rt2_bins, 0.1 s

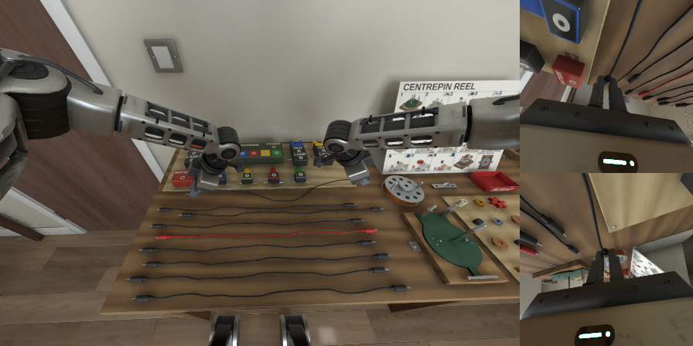R 471 -318 61, 4 -63 -78, 100 -3 8, 11. L 438 198 48, -3 58 -81, -99 -15 -7, 10. Base. Head 0 47. Camera 120 0 464, 68 0 -73, 0 -100 0

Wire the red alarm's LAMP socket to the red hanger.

0 128 142 134 146 122 120 255 129 129 135 111 120 135 254 128 128 128 128 128
